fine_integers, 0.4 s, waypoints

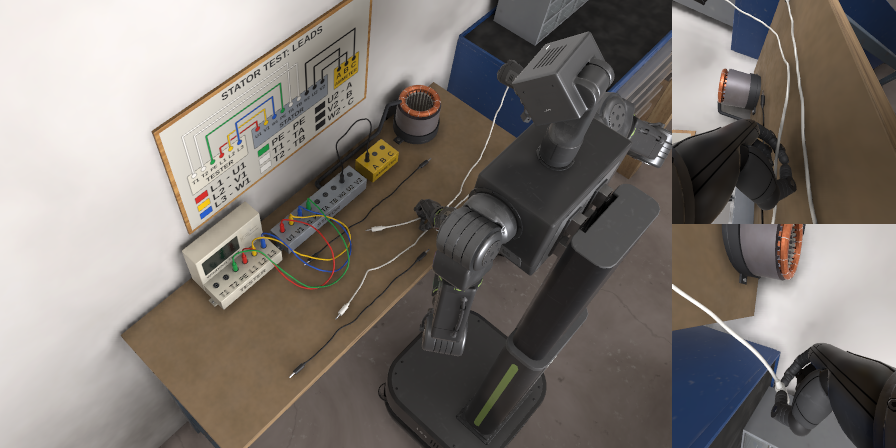R 388 -482 1034, 20 -82 -53, 97 24 0, 1, tips 14 30 91, 15 49 93, 5 38 53, -9 37 47, -18 35 42. L 315 -21 860, 39 31 -87, -61 79 0, 0, tips 14 -32 90, 17 -45 91, 5 -37 55, -8 -35 49, -18 -34 44. Base. Camera -181 824 2383, 37 -38 -85, -72 -70 1
38830,-48225,103413,13755,17572,-7617,110,1379,2959,9096,1536,4869,9339,535,3789,5293,-873,3666,4721,-1849,3528,4241,31550,-2103,86046,-8567,25002,2328,0,1401,-3186,8981,1698,-4498,9057,539,-3729,5526,-832,-3497,4898,-1789,-3386,4405,0,0,0

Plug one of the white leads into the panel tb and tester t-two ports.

38062,-43179,98976,13791,18882,-6528,0,1681,4508,8144,1871,3206,8181,537,3788,5302,-881,3673,4726,-1816,3526,4241,32271,-2127,88923,-8570,25002,2308,2554,1322,-1316,9136,1327,-6492,9130,513,-3658,6221,-825,-3357,5447,-1718,-3253,4951,0,-2,-1
